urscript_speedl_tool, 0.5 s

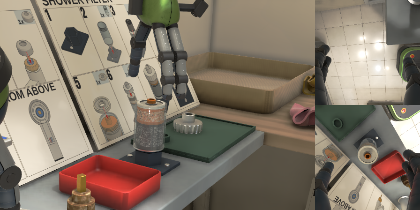R 1 171 826, -1 100 3, 47 3 -88, 125, tips 0 -72 146, 12 70 147, -12 71 147. L -159 203 348, -17 99 -1, 65 12 75, 126, tips 0 75 145, 12 -74 147, -12 -74 147. Base. Camera 1179, 1 25 97, 100 -5 0

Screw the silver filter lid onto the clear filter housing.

speedl(in_tool([0.150, -0.128, 0.006, -0.09, -0.01, 0.14]), a=5) # right
rq_move(90) # right
set_thumb([0.000, 0.034, 0.001]) # right
set_index([0.000, -0.037, 0.001]) # right
set_middle([0.000, -0.036, 0.001]) # right
speedl(in_tool([0.000, 0.000, 0.000, 0.00, 0.00, 0.00]), a=5) # left
rq_move(0) # left
set_thumb([0.000, 0.000, 0.000]) # left
set_index([0.000, 0.000, 0.000]) # left
set_middle([0.000, 0.000, 0.000]) # left
set_base([0.000, 0.000, 0.000])
